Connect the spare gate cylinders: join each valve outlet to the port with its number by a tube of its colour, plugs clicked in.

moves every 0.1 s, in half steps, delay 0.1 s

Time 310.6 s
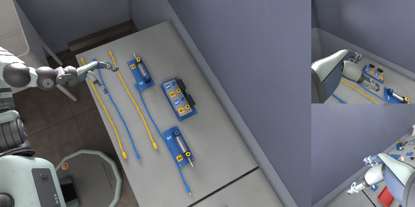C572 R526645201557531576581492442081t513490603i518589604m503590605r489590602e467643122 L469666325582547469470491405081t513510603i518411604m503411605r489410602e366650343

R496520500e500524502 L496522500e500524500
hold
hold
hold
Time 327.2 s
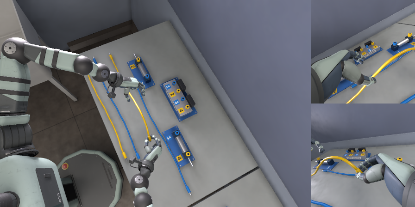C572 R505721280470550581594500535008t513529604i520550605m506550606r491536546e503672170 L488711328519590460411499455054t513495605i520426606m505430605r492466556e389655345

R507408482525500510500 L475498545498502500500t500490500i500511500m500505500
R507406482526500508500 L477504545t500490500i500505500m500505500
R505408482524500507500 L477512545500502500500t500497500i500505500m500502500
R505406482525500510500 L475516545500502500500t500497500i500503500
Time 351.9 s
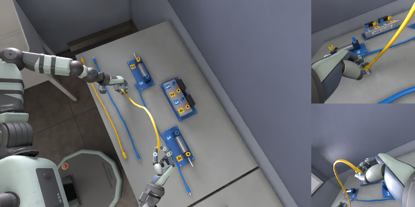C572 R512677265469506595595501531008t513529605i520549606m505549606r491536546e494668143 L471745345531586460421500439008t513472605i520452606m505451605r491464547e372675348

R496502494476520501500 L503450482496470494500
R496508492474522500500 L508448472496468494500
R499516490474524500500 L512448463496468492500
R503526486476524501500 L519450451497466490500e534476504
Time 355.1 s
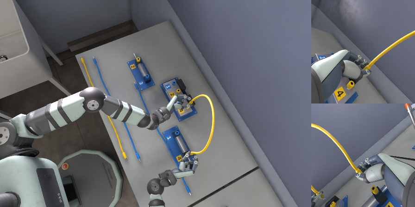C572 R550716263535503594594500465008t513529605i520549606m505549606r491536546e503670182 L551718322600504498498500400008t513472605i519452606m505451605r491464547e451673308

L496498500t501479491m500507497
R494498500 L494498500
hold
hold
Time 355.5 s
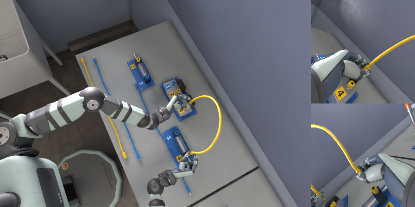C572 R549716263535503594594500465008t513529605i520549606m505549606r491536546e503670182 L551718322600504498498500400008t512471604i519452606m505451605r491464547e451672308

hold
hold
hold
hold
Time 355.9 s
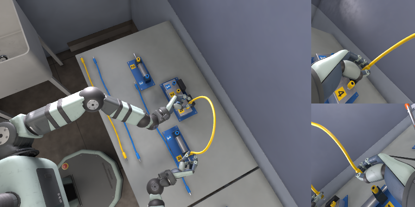C572 R549716263535503594594500465008t513529605i520549606m505549606r491536546e503670182 L551718322600504498498500400008t511471604i519452606m506450605r491464547e451672309

hold
Lt504480492m499509496
hold
hold
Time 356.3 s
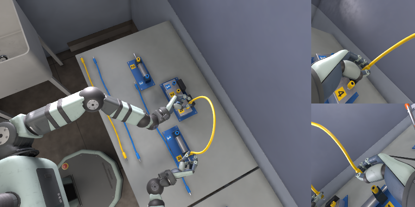C572 R549716263535503594594500465008t513529605i520549606m505549606r491536546e503670182 L551718322600504498498500400008t511471604i519452606m505450605r491464547e451672309

R498512502502500498500 L498510502496500496500
R502532506504498496500 L502528506490500491500
R502544506504498494500 L502540508490500493500
R498542504 L500540504
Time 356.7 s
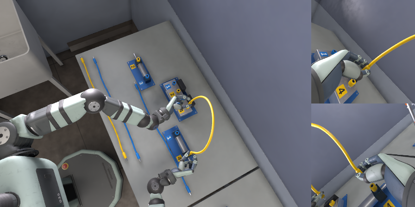C572 R550721264534501594594499466008t513529605i520549606m505549606r491536546e504673185 L552722323600500498498496400008t512471604i519452606m505450605r491464547e451675308

R496528500 L496526500
hold
L496500500
R496498500
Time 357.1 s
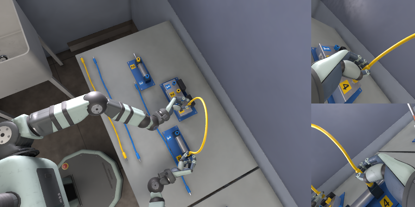C572 R550726264534500594594498466008t513529605i520549606m505549606r491536546e503679189 L552727323600500498498495400008t512471604i519452606m505450605r491464547e452680307

hold
hold
hold
hold
hold
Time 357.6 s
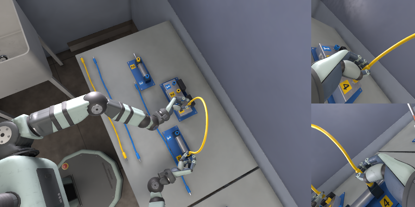C572 R550726265534500594594498466008t513529605i520549606m505549606r491536546e503679189 L552727324600500498498495400008t512471604i519452606m505450605r491464547e452680307

hold
R496500496 L496500500
R494500494 L496502500
R494504496 L496506500
R496508498 L498506498
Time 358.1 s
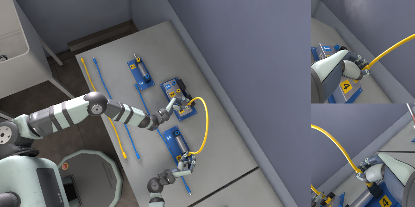C572 R550726264534500594594498466008t513529605i520549606m505549606r491536546e503679189 L552728324600500498498495400008t512471604i519452606m505450605r491464547e452680307

R498512498 L498510498
R496512500 L496512500
R496508500 L496508500
hold
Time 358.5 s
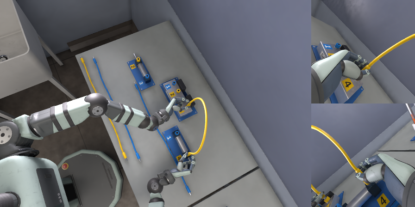C572 R550728264534500594594498466008t513529605i520549606m505549606r491536546e503681190 L552730323600499498498495400008t513471604i519452606m505451605r491464547e452682306

hold
hold
hold
hold
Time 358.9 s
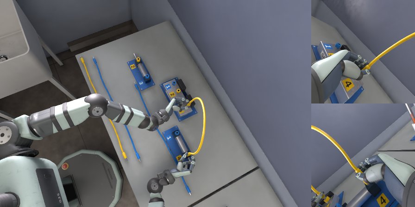C572 R550728264534499594594497466008t513529605i520549606m505549606r491536546e503681190 L552730323600499498498495400008t513471604i519452606m505451605r491464547e452683306

hold
hold
hold
hold
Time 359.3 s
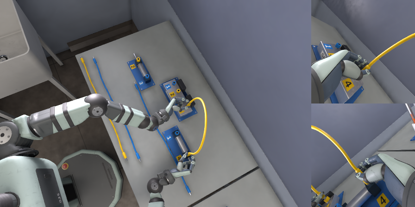C572 R550728264534499594594497466008t513529605i520549606m505549606r491536546e503681190 L552730323600499498498495400008t513471604i519452606m505451605r491464547e452683306

R496510500t502523490i498488495m499488494 L498510500t503478491i498513495m500510496
R496516500t502524489i498487495m499487493 L498516500t503476490i498514494m500510495
R496518502 L496520500
R498516502 L496520498m498510495
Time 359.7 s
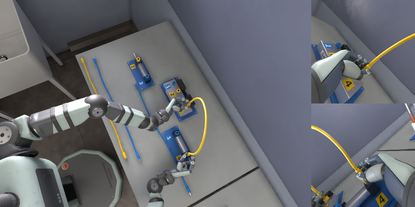C572 R550730263534499594594497466007t514529604i521549606m504549606r491536546e503682190 L552731323600499498498495400007t514471604i521452606m506451605r491464547e453684306

R496516502 L496518498
hold
hold
R496506500t500518493i497489496m500490495 L498506500t500482493i497511496m500508496
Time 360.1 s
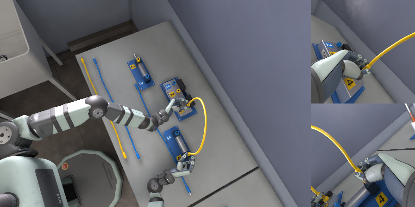C572 R550730264534499594594497466007t515530604i521550606m504549606r491536546e503683191 L551731323600498498498495400007t515471604i521452606m504451605r491464547e453685305

R498500500t500506498i499496499m500496499 L498500500t500494498i499504499m500503499
R498496500492496504500t500499500i500501500m500501500 L498496500502506508500t500501500i500499500m500499500
R498492502486494503500 L496494500505510512500
R498486502478492501500i500501500m500501500 L496486502509514519500i500499500m500499500
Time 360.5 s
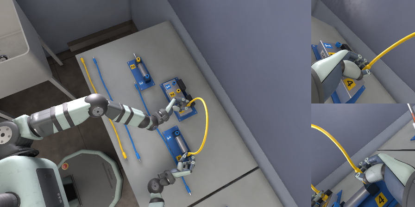C572 R550730264533503594594497467011t515527605i521551606m504550606r491536546e503681189 L552731323600503496496496400010t514473605i522450606m504450606r491464547e452683306

R498480502474488500500t500500499i500501500m500501500 L498480502513518525500t500501500i500499500m500499500
R500476500472488502500t500498500i500503500m500503500 L498478502514520527500t500503500i500497500m500497500
R500476500470488502500t500493499i500507499m500507499r500499503 L498478502514522527500t500506500i499492500m500494500r500501503
R500478502468488502500t499493500i499507499m500507499r500498505 L500480502514522527500t499506500i499492499m501494500r500502505
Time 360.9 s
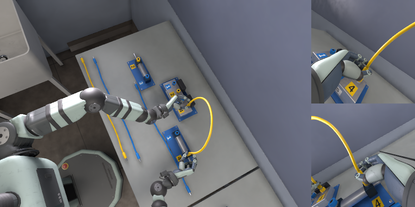C572 R550727264525522594597493476014t515526604i521553606m504553606r491536546e504671183 L552729324596521484483503402014t514475605i522448606m504448606r491464547e451672308

R500480504470488502500t499495500i499504499m501505499r500498507 L500480502514520527500t499504500r500502505
R502484504470488504500m501501500 L500484500514520529500r500501505
R500486504470488504500t499500500r501500504 L500486500514520527500t499500500i499500500r500500504
R500490504470488502500 L500490500514520527500
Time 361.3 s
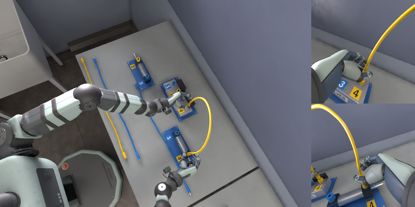C572 R550724264516543589599492486025t514520604i520558605m505558605r491533553e502660179 L552726324586543473466509406025t513480605i521441605m505442606r492467553e450662307

R500494504470488502500 L500494502514520527500r500500502
R502496504470488502500r500500501 L500494502514520527500
R500496504470488502500 L500494500514520527500
R500496506470488502500 L502496500512520527500
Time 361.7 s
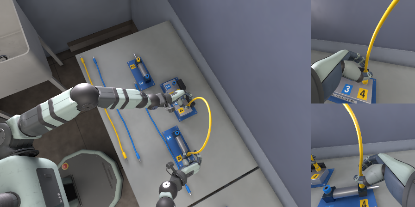C572 R550724265508562578600492497024t513521604i520558605m505558605r492534555e499652180 L552725324571562467451510414025t513479605i520442605m505442606r492466555e449658305

R500496506470488502500 L502496500512520527500
R500496504470488502500 L502496500514520527500
R498494504470488502500 L502496500514522527500
R498496504470488502500 L502496500514522527500
